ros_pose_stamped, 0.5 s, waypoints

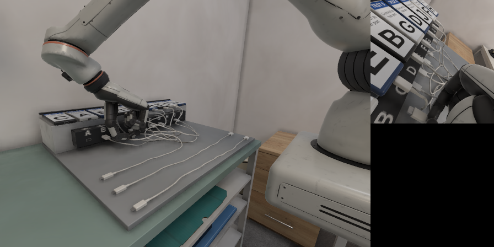R 602 185 40, -5 -5 -100, -8 -100 5, 0, tips 24 56 155, 27 73 157, 9 64 89, -14 61 79, -32 60 72. Base. Camera 123 486 254, 62 -74 -27, -76 -65 5
pose: {position: {x: 0.6025, y: 0.1853, z: 0.0401}, orientation: {x: 0.999, y: -0.040, z: -0.023, w: 0.025}}
gripper: {position: 0.0000}
thumb: {thumb_x: 0.0237, thumb_y: 0.0559, thumb_z: 0.1549}
index: {index_x: 0.0266, index_y: 0.0725, index_z: 0.1572}
middle: {middle_x: 0.0093, middle_y: 0.0637, middle_z: 0.0886}
ring: {ring_x: -0.0145, ring_y: 0.0609, ring_z: 0.0790}
little: {little_x: -0.0315, little_y: 0.0598, little_z: 0.0717}
base: {forward: 0.0000, left: 0.0000, turn_left: 0.000}

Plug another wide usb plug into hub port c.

pose: {position: {x: 0.6086, y: 0.1849, z: 0.0405}, orientation: {x: 1.000, y: -0.028, z: -0.007, w: -0.001}}
thumb: {thumb_x: 0.0257, thumb_y: 0.0672, thumb_z: 0.1498}
index: {index_x: 0.0287, index_y: 0.0614, index_z: 0.1502}
middle: {middle_x: 0.0093, middle_y: 0.0647, middle_z: 0.0876}
ring: {ring_x: -0.0147, ring_y: 0.0610, ring_z: 0.0786}
little: {little_x: -0.0314, little_y: 0.0598, little_z: 0.0724}
base: {forward: 0.0001, left: 0.0000, turn_left: 0.000}
